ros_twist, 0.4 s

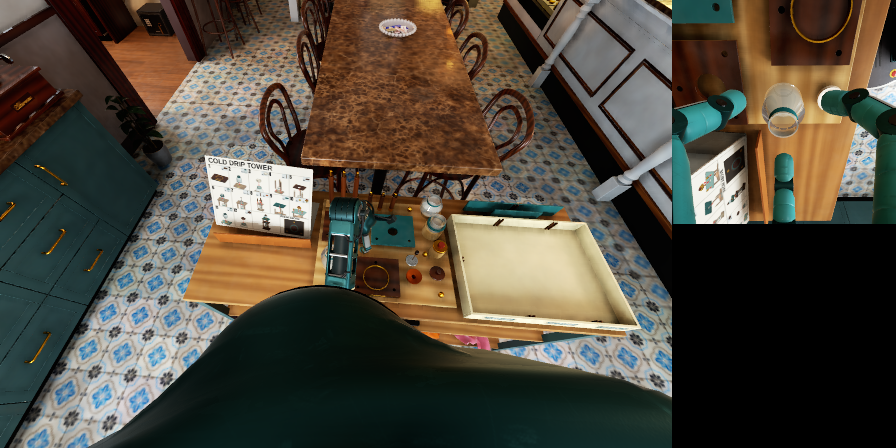R 452 -147 230, 0 0 -100, -70 72 0, 70, tips 0 -44 153, 37 22 152, -37 22 152. Base. Head -11 59. Camera 98 -13 925, 51 -10 -85, -19 -98 0

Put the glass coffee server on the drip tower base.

twist: {linear: {x: 0.043, y: 0.118, z: -0.110}, angular: {x: -0.01, y: 0.00, z: 0.29}}
gripper: {position: 0.070}
thumb: {thumb_x: 0.000, thumb_y: 0.000, thumb_z: 0.000}
index: {index_x: 0.000, index_y: 0.000, index_z: 0.000}
middle: {middle_x: 0.000, middle_y: 0.000, middle_z: 0.000}
cmd_vel: {linear: {x: 0.000, y: 0.000}, angular: {z: 0.000}}
head: {pan: 0.00, tilt: 0.00}
